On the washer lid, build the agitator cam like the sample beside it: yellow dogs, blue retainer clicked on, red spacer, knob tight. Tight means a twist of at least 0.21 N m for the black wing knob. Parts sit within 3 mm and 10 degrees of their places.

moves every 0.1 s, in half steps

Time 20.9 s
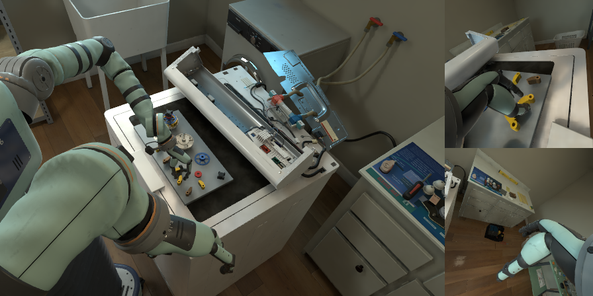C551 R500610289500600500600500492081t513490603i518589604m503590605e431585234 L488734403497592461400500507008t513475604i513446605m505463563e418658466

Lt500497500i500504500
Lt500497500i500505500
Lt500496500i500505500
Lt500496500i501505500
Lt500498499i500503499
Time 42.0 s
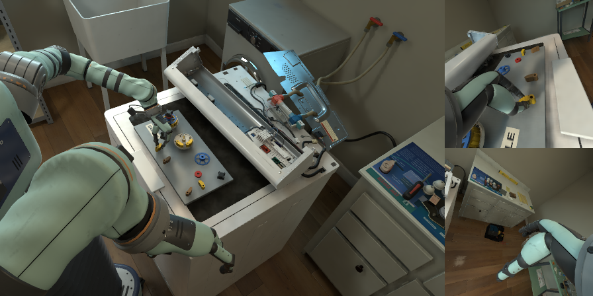C551 R500610289500600500600500492081t513490603i518589604m503590605e431585234 L466733437487592463406500533002t513471604i513452605m506463555e382670464

L499466499
L501450501500494500500
L507436505500482500500
L515432511500464500500
L526436517500444500500e486448518
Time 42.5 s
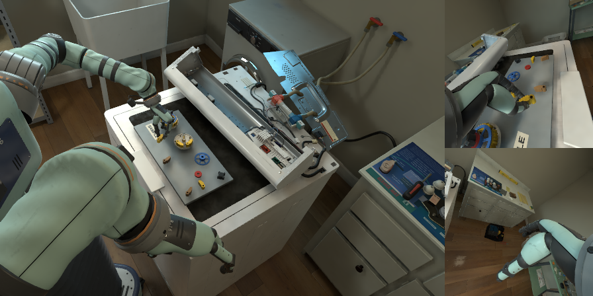C551 R500610289500600500600500492081t513490603i518589604m503590605e431585234 L469720439492592462402499519002t513471604i513452605m506463553e380659468

L533450519500428500500e490468509
L539466519500418500500e490518492
L544480522500412497500e494574470
L547490525500408497500e512606454
L544500525501410499500e537608445
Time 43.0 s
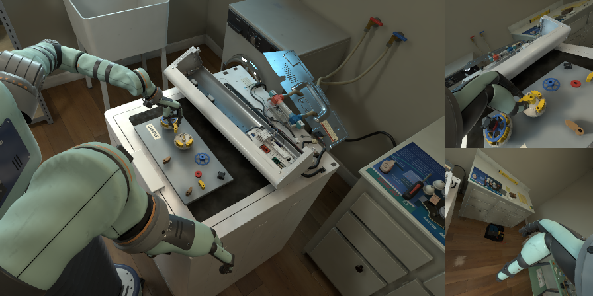C551 R499610289500600500600500492081t513490603i518589604m503590605e431585234 L481712445521592466416499445002t513471604i513452605m506463553e379668464

L541512522503418500500
L533522513503436500500
L522536507503456500500
L510540502503474500500
L500536500
